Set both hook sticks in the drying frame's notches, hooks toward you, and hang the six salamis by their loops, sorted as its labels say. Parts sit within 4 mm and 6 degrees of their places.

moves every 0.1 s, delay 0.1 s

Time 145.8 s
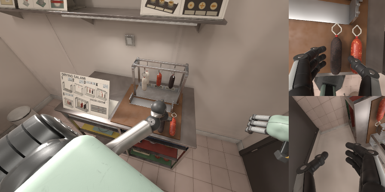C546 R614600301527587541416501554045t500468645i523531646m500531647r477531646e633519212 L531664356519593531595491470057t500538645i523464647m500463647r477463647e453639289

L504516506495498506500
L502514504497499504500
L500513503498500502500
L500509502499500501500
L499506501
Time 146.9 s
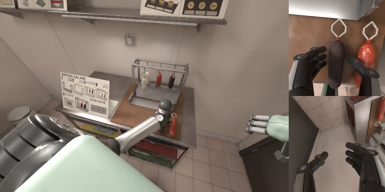C546 R613600301527587541416501554045t500468645i523531646m500531647r477531646e633519212 L533675360507597523597500474057t500538645i523464647m500463647r477463647e461637294

Lt500491500i500509500m500509500r500509500
Lt500489500i500511500m500511500r500511500
Lt500498500i500501500m500501500r500501500
Lt500492498i500504499m500504499r500504499
Lt500498500i500502500m500501500r500501500
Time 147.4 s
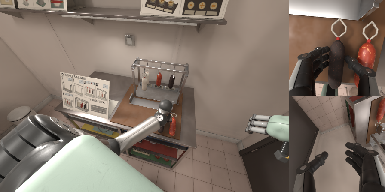C546 R613600301527587541416501554045t500468645i523531646m500531647r477531646e633519212 L533675360507597523597500474041t500530645i523472647m500471647r477471647e461637294

Lt500495500i500505500m500501500r500501500
Lt500501500i500504500
Lt500494498i500502499m500504499r500504499
Lt500487496i500506498m500508498r500508498
Lt500480493i500509497m500510497r500510497
L499498500t500482494
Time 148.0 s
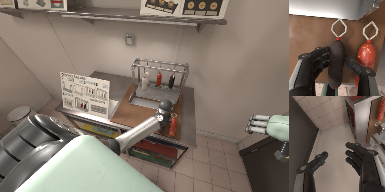C546 R613600301527587541416501554045t500468645i523531646m500531647r477531646e633519212 L533675360506597523597500474036t500527644i523474646m500473646r477473646e461637294

L499494499t500482494i500510498m500510498r500510498
L499488500
L499480501502501499500
L500473504505502498500
L502469508509504496500
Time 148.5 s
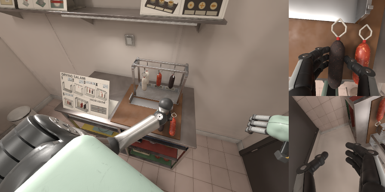C546 R613600301527587541416501554045t500468645i523531646m500531647r477531646e632519212 L533669360508597525596499473035t500526644i523475646m500473646r477473647e460637296

L503470512513505495500
L504473515517507493500
L506474519520509491500
L506474520521509490500
L506474520522509490500e483503488
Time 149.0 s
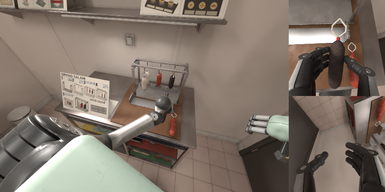C546 R613600301527587541416501554045t500468645i523531646m500531647r477531646e633519212 L536653369524583550592498461035t500526644i523475646m500473646r477473647e452636299

L506475519522508491500
L505477517522506491500
L502480514522503490500e478496504
L500484511522499490500e483496505
L499487508522495491500e495498502
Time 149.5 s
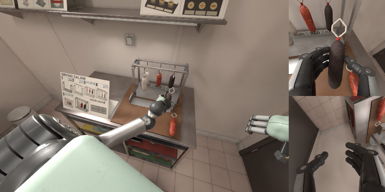C546 R613600301527587541416501554045t500468645i523531646m500531647r477531646e633519212 L540640379542551575587501451035t500526644i523475646m500473646r477473647e441635298

L498489507522492491500e505502496
L498490508522491491500e513505492
L501491511520491491500e518505494
L506494518519492492500e525503500
L510497526516493493500e530501506
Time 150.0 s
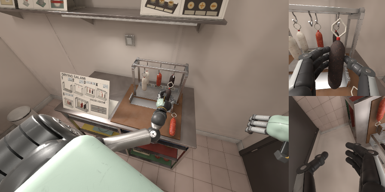C546 R613600301527587541416501554045t500468645i523531646m500531647r477531646e633520212 L540634385534511593594503465035t500526644i523475646m500473646r477473647e443636296

L512499529513494494500e533498509
L513499528511495495500
L510500522508497496500
L505500513505498497500
L501499506
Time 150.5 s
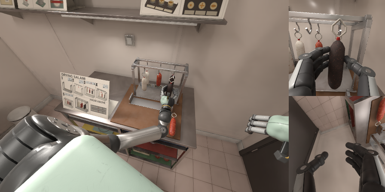C546 R613600301527587541416501554045t500468645i523531646m500531647r477531646e632519212 L545634399526488596597501474035t500526644i523475646m500473646r477473647e459636300

hold
hold
hold
L501499502501500500500
L503500504502500499500
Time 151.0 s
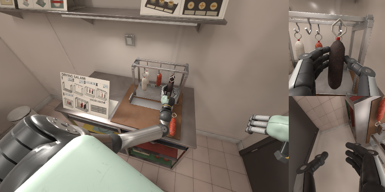C546 R613600301527587541416501554045t500468645i523531646m500531647r477531646e633519212 L546634400525487596597500475035t500526644i523475646m500473646r477473647e461635300

L505500508503499498500
L506502512503499498500
L507503514503499498500
L506504514503499499500
L504505513502499499500
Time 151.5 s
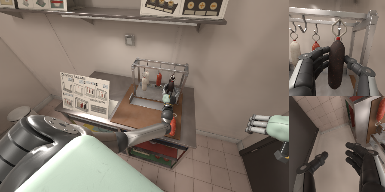C546 R613600301527587541416501554045t500468645i523531646m500531647r477531646e632519212 L549636406523482595597499476035t500526644i523475646m500473646r477473647e468633302

L503506511502500499500
L502506510502500499500
L500507509
L500507506501500500500
L500506504501500500500
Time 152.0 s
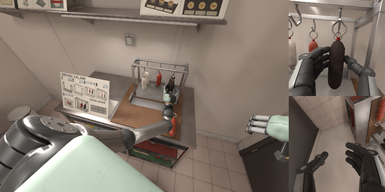C546 R613600301527587541416501554045t500468645i523531646m500531647r477531646e632519212 L551640412522478595597499477035t500526644i523475646m500473646r477473647e477630304

L499504502501500499500
L499502501501500499500
hold
hold
hold
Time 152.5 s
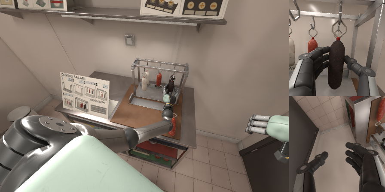C546 R613600301527587541416501554045t500468645i523531646m500531647r477531646e632519212 L552643414522476594597498477035t500526644i523475646m500473646r477473647e481629304

hold
hold
L498498499
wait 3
L499500499t500491498i500505499m500505499r500505499
L499501500501500500500t500501500i500501500m500501500r500501500
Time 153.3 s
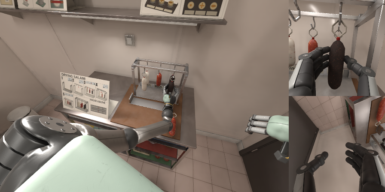C546 R613600301527587541416501554045t500468645i523531646m500531647r477531646e632519212 L551642413522476595597499477035t500526644i523475646m500473646r477473647e481629304

L499501500i500499500m500499500r500499500
hold
Lt500500499i500499500m500499500r500498500
L498499499t500501500i500499500m500499500
Lt500505500i500494500m500495500r500495500
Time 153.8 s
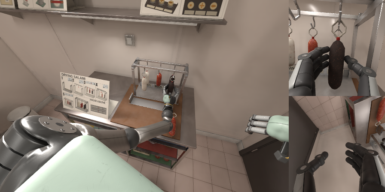C546 R613600301527587541416501554045t500468645i523531646m500531647r477531646e632519212 L552643414522475594597499477039t500529644i523473647m500472647r477472647e482629304

Lt500510501i500490500m500491500r500492500
Lr500492500
L498500499
L497499495
L496497489
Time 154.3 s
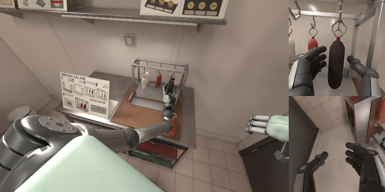C546 R613600301527587541416501554045t500468645i523531646m500531647r477531646e632519212 L551643413522475594597499477056t500538645i523464647m500463647r477464647e482629304

L493495480499500500500e481509495
L488492472497500501500
L482489465494500501500
L479486462491500502500
L479488462487501502500e459509486
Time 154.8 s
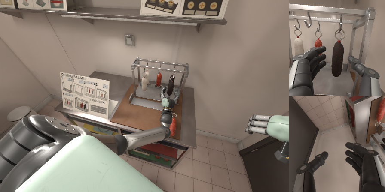C546 R613600301527587541416501554045t500468645i523531646m500531647r477531646e632519212 L546640399523483596597499477058t500538645i523463647m500463647r477463647e467635299

L482491464483503501500e464506488
L489497468480505499500e471504488
L496503472479507498500e478503490
L500508475478508498500e483501493
L502511475477508498500e486500495
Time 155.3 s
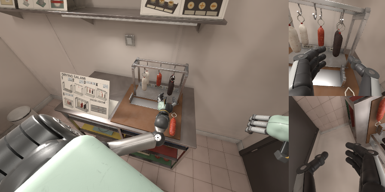C546 R614600301527587541416501554045t500468645i523531646m500531647r477531646e633519212 L541639382532517593595489470058t500538645i523463647m500463647r477463647e449638292

L503512474475508498500
L504512474475508499500
L504513472476509502500
L505515471476508504500
L505516469476507506500e516506479
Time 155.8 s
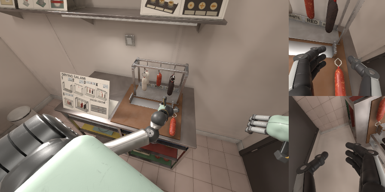C546 R614600301527587541416501554045t500468645i523531646m500531647r477531646e633520212 L544648367544555571590474464058t500538645i523463647m500463647r477463647e443639288

L506515468476507508500e531508471
L506515469479507509500
L506513471482506509500
L505510478486504508500
L503507487491502506500
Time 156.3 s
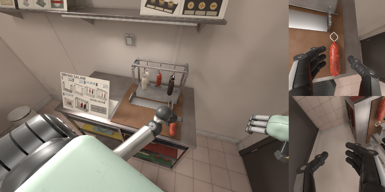C546 R613600301527587541416501554045t500468645i523531646m500531647r477531646e632520212 L547656352541581541590473465058t500538645i523463647m500463647r477463647e456641277

L500503494496501503500
hold
hold
hold
L500501500499500502500
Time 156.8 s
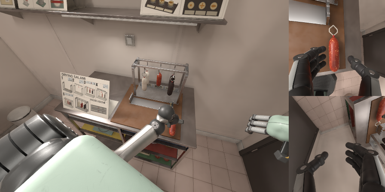C546 R613600301527587541416501554045t500468645i523531646m500531647r477531646e633519212 L547658348537587534590475465058t500538645i523463647m500463647r477463647e460641277

L502505502498499504500
L504509505497498507500
L504512507495498510500
L505514508495498512500
L506516508495498513500
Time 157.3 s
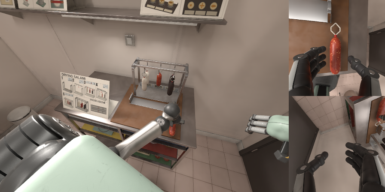C546 R614600301527587541416501554045t500468645i523531646m500531647r477531646e633519212 L549663351525592529594485469058t500538645i523463647m500463647r477463647e463639286

L504516507495498511500
L503515505496498508500
L502515504497499505500
L500513503499499503500
L500509502
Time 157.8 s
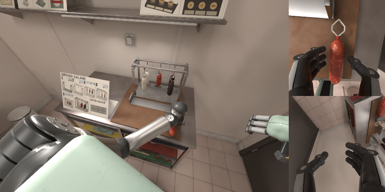C546 R613600301527587541416501554045t500468645i523531646m500531647r477531646e632519212 L551673354508597522596498473058t500538645i523463647m500463647r477463647e472635295

L499506502500500500500
hold
L499500499
hold
hold
Lt500498500i500502500m500502500r500502500
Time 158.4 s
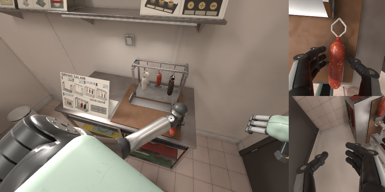C546 R613600301527587541416501554045t500468645i523531646m500531647r477531646e632519212 L552675354507597522596499473058t500538645i523463647m500463647r477463647e472635295

Lt500495500i500505500m500505500r500505500
Lt500491500i500509500m500509500r500509500
Lt500489500i500511500m500511500r500511500
Lt500498500i500501500m500501500r500501500
Lt500493498i500503499m500503499r500503499
Lt500498500i500502500m500502500r500502500
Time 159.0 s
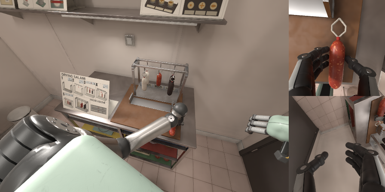C546 R613600301527587541416501554045t500468645i523531646m500531647r477531646e632519212 L552675354507597522596499473041t500530645i523472647m500471647r477471647e472635295

Lt500495500i500505500m500505500r500505500
Lt500501500
Lt500498500i500501500m500501500r500501500
Lt500490498i500504499m500504499r500504499
Lt500482495i500507498m500507498r500507498
L499499500t500480493i500509497m500509497r500509497
L499494500m500510497
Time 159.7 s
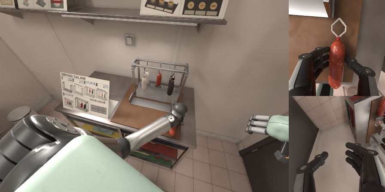C546 R613600301527587541416501554045t500468645i523531646m500531647r477531646e632519212 L552675354507597522596499473036t500528645i523474647m500474647r477474647e472635295

L498487500t500480493i500511497m500511497r500511497
L495478503502500498500m500512497
L492472507505500497500t500481494
L486469514510500494500
L480468522515500490500
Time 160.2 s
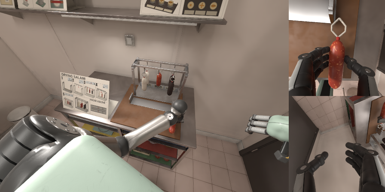C546 R613600301527587541416501554045t500468645i523531646m500531647r477531646e632519212 L550667356509596526596498473035t500526644i523474646m500474646r477474646e470635297

L474469529519500488500
L473471532522500486500
L473472533523499486500
L472473532523499486500e448493504
L473475528524499488500e444482518
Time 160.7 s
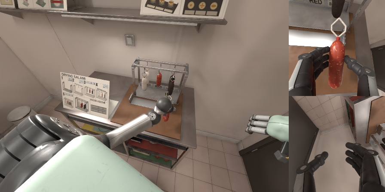C546 R613600301527587541416501554045t500468645i523531646m500531647r477531646e633519212 L539650372529576558594487470035t500526644i523474646m500474646r477474646e447635300

L475479523525498491500e451474527
L476483519526497494500e471483516
L477487514526495496500e489497499
L479490513526494498500
L481491516526494499500
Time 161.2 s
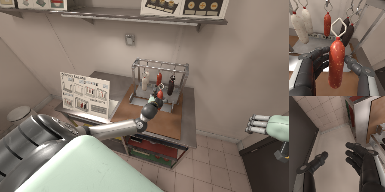C546 R614600301527587541416501554045t500468645i523531646m500531647r477531646e633520212 L526638384535537586594487467035t500526644i523474646m500474646r477474646e426628306

L487494522523494499500
L494497529520495498500
L500499534517496498500
L503501532514497499500
L503500524510498499500
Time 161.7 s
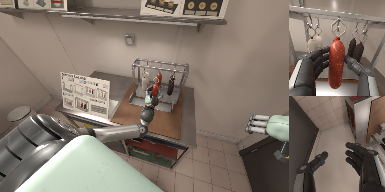C546 R614600301527587541416501554045t500468645i523531646m500531647r477531646e633520212 L520635399527498596596497473035t500526644i523474646m500474646r477474646e431629306

L502499515506499499500e514499508
L500499507
hold
hold
hold
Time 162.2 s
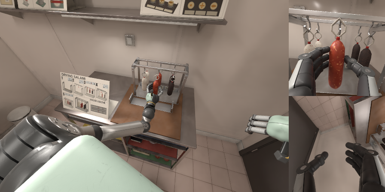C546 R613600301527587541416501554045t500468645i523531646m500531647r477531646e633519212 L521635407525488596597499475035t500526644i523474646m500474646r477474646e437630309

hold
hold
L500499499
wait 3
L501499502501500500500
L502499505502499500500
L504498509503499500500
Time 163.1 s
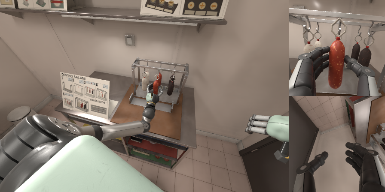C546 R613600301527587541416501554045t500468645i523531646m500531647r477531646e633520212 L521636407525488596597499475035t500526644i523474646m500474646r477474646e437630309

L505498513504499500500
L505500514504499499500
L505502514504500499500
L504504513503500500500
L502505511502500500500
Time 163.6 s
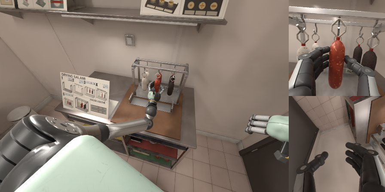C546 R613600301527587541416501554045t500468645i523531646m500531647r477531646e633519212 L524636414523481595597500476035t500526644i523474646m500474646r477474646e445630311

L502506509502500499500
L502507508
L502507506501500500500
L501506504502500500500
L499504502
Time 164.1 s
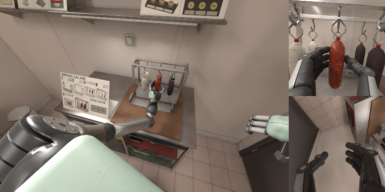C546 R613600301527587541416501554045t500468645i523531646m500531647r477531646e633519212 L526640420523478595597500477035t500526644i523474646m500474646r477474646e452630312

L499502501
hold
hold
hold
hold
L499500499t500486496i500508498m500509498r500509498
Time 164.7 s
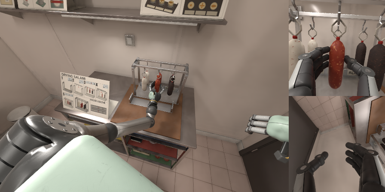C546 R613600301527587541416501554045t500468645i523531646m500531647r477531646e633519212 L526642421523477595597501477035t500526644i523474646m500474646r477474646e455630312

L499501498500500499500t500495499i500503500m500503500r500503500
L499501498t500501500i500499500m500499500r500499500
hold
Lt500501500i500499500m500499500r500499500
Li500499500m500499500r500499500
Lt500503500i500497500m500497500r500497500
L500500500t500507500i500493500m500494500r500494500
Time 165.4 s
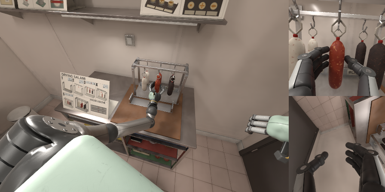C546 R613600301527587541416501554045t500468645i523531646m500531647r477531646e633519212 L526643420523476595597500477039t500529645i523472647m500472647r477472647e455630311

Lt500510500i500492500m500492500r500492500
L499500498t500507500m500494500r500494500
L497498494
L496497489e493501500
L494495480e485502497
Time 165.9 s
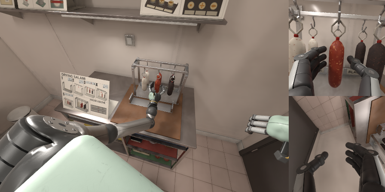C546 R613600301527587541416501554045t500468645i523531646m500531647r477531646e632520212 L526643420523476595597500477055t500537645i523465647m500464647r477465647e455630311

L491493471498500501500
L489489464494500502500
L488487460491500503500
L488487461488501503500e465497491
L489488465486501504500e469495495
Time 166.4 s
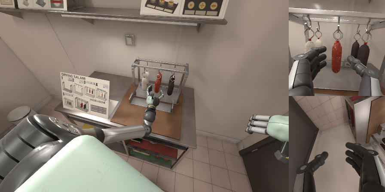C546 R613600301527587541416501554045t500468645i523531646m500531647r477531646e633519212 L521638401523488596597501476055t500537645i523464647m500464647r477464647e439632306

L491491472484502504500
L493496480484503504500
L495499485484504504500
L496501487484504504500
L495500488485504504500
